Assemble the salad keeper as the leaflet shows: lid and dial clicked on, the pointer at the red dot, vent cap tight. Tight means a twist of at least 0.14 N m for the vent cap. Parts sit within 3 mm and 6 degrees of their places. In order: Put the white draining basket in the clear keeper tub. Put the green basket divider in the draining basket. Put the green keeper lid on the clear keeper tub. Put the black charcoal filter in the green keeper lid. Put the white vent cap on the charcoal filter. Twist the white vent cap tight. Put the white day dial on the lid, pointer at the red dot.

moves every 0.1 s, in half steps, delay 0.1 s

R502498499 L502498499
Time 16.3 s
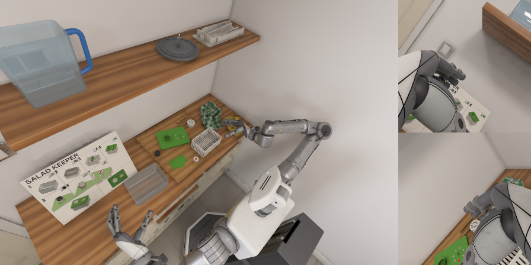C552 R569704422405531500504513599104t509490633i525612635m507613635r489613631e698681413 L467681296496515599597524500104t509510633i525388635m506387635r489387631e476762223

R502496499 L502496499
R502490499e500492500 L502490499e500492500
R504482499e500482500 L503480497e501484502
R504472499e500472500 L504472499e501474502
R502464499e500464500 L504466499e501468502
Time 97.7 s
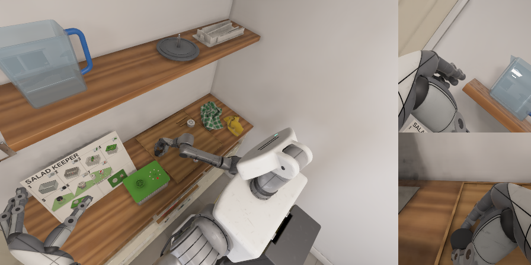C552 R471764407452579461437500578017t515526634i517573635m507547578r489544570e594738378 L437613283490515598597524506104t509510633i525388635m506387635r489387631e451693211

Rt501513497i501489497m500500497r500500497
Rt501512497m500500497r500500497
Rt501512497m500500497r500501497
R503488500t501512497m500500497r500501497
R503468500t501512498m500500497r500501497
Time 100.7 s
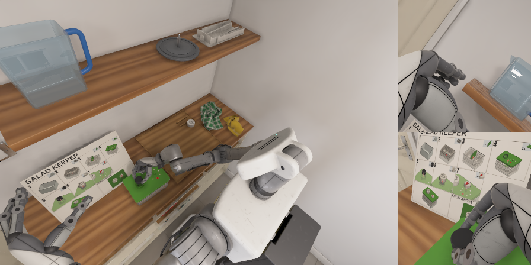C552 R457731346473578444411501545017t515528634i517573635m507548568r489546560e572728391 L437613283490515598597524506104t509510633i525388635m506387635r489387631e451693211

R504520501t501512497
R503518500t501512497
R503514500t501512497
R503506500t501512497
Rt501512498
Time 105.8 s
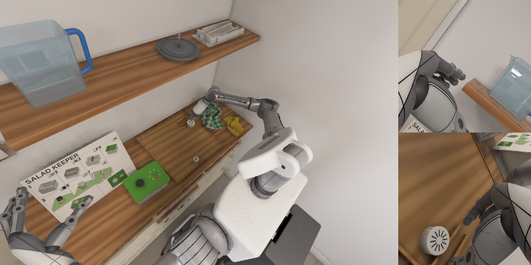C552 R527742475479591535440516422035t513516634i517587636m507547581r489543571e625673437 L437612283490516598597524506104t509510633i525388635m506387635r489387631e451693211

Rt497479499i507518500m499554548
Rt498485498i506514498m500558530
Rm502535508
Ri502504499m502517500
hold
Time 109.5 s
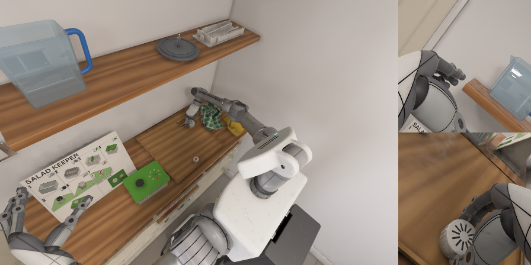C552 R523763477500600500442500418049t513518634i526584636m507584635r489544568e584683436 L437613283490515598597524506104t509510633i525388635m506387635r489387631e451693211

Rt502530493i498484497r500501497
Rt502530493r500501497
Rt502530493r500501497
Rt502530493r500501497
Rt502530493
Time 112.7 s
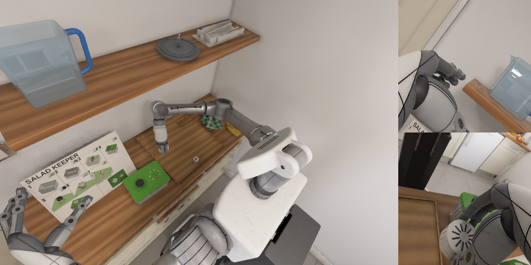C552 R481728393501600501523500403049t513518634i525583635m507583635r489546560e557675429 L437613283490515598597524506104t509510633i525388635m506387635r489387631e451693211

R455496402499474502500t501530493e416496442
R455496402499474502500t501530493e413492435
R455500402500474500500t501530493e415492427
R455500402502472501500t501530493
R455502404500472503500t501530493
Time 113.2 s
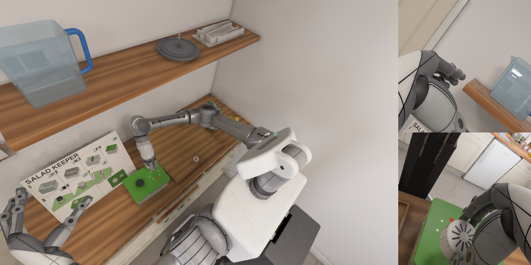C552 R469728369501600499544499410049t513518634i525583635m507583635r489546560e534674413 L437613283490516598597524506104t509510633i525388635m506387635r489387631e451693211

R459504413499472502500t501530493
R470506431499476502500t501530493
R481504452500484503500t501530493e460478444
R494500478500492503500t501530493e480480474
Rt501530493
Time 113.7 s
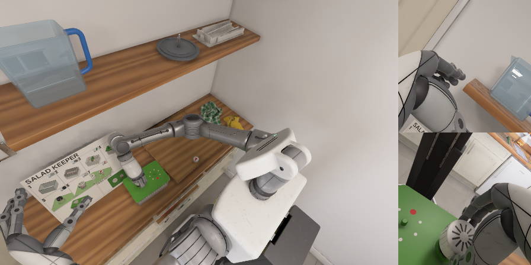C552 R457730346501600500565499424049t513518634i525583635m507583635r489546560e518671392 L437613283490515598597524506104t509510633i525388635m506387635r489387631e451692211

Rt501530493
R503498502t501530493
Rt501530493
Rt501530493
R503506500503500500500t501530493
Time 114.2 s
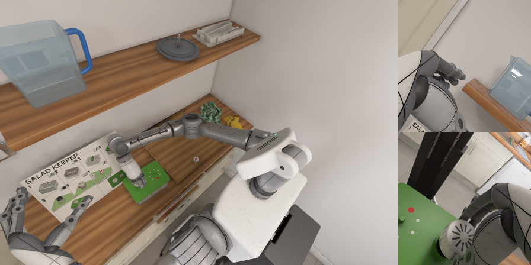C552 R457730345500600499566500425049t513518634i525583635m507583635r489546560e518671392 L437613283490515598597524506104t509510633i525388635m506387635r489387631e451692211

R506522502504500501500t501530493
R509530502t501530493
R507526501t501530493m500485496
R504522501502500501500t501530493
R503518500t501530493
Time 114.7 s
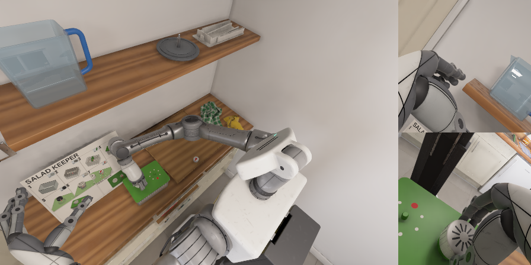C552 R457734346500600501566501425049t513518634i525583635m507583635r489546560e518673391 L437613283490515598597524506104t509510633i525388635m506387635r489387631e451692211

R504512498t501530493
Rt501530493
Rt501530492
R503502500t501530492
Rt501530492
R503502500500524500500t501530493
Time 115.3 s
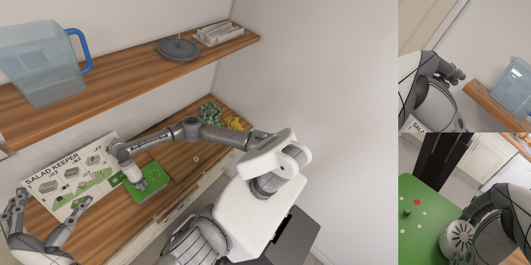C552 R457738346500600502566502425049t513517634i526583635m507583635r489546560e518675390 L437613283490515598597524506104t509510633i525388635m506387635r489387631e451692211

R503502500500566503500t501530493
R503502502500596503500t501531493i498485498
R506502505499606502500t501531493
R505502504498606503500t501531493
R505502504498606503500t501531492
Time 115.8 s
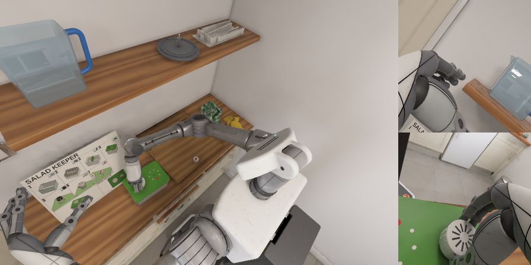C552 R457738345500600503511502401049t513517634i525583636m507582635r489546560e530682404 L437613283490515598597524506104t509510633i525388635m506387635r489387631e451692211

R506502502499604502500t501531493
R506504499500606503500t501530493
R506504499500606503500t501531493
R506504499499604504500t501530493
R504506498500604503500t501531493
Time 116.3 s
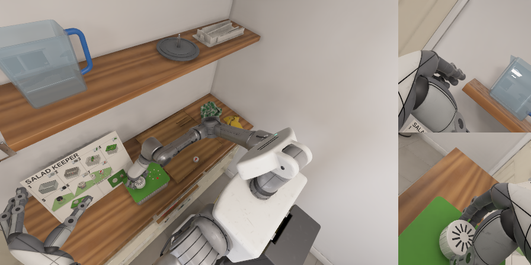C552 R457738346501600502424501436049t513517634i525582636m507582635r489546560e548696412 L437613283490515598597524506104t509510633i525388635m506387635r489387631e451693211

R505506496500606503500t501531493
R504504498500608503500t501531493
R504506498502606501500t501531493
R504506498502606501500t501531493
R504504498502606501500t501531493
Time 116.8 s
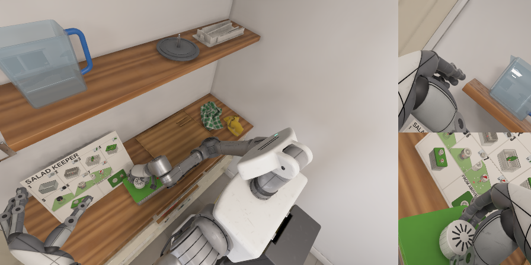C552 R457738346499600500402499518049t513517634i525582636m507583635r489546560e549716390 L437613283490516598597524506104t509510633i525388635m506387635r489387631e451693211

R504504498502584501500t501531493
R504504498503542500500t501531493
Rt501530493
Rt501530493
Rt501530493
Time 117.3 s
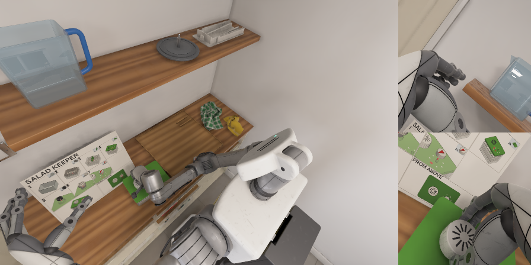C552 R457738346499600501434499575049t513518634i525583636m507583635r489546560e544720371 L437613283490515598597524506104t509510633i525388635m506387635r489387631e451692211

R503498500500500500500t500516498i499492499m500492499
Rt500500501i500499500m500499500e494492508
R503498500t500499500i500501500m500501500
hold
R504498501500494500500t500500499i500501500m500501500e495492516
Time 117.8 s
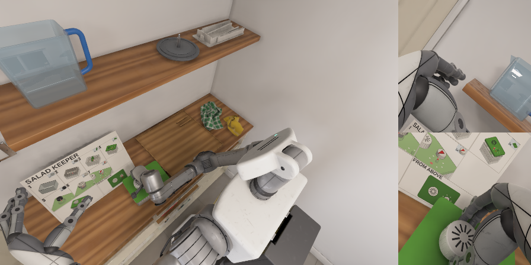C552 R457738346499600501434499575051t513516634i526583636m507583636r489546560e543719372 L437613283490515598597524506104t509510633i525388635m506387635r489387631e451692211

R504498501500482500500i500501500m500501500e495480542
R502498501500458500500t499496500i500505500m500505500r500500501e500466578
R502496501500426500500t499493500i500509499m500508499r500498505e515460605
R503496502500404500500t499493500m500508499r500499506
R504496501500396500500t499496500i500504500m500504500r500499506
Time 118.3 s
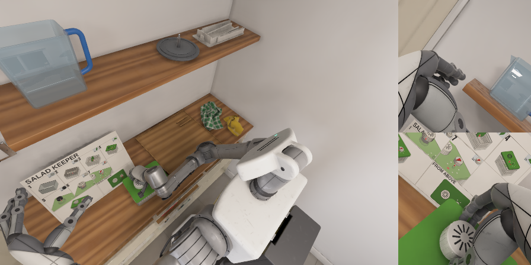C552 R457738345499600502414499551061t512512634i526589636m507589636r489546562e544713388 L437613283490515598597524506104t509510633i525388635m506387635r489387631e450692211

R504496501498394499500t500499500r500499506e522438598
R503496500497396500500
R502494501497394500500r500499503
R502494501497394500500
R502494501496396499500r500500501
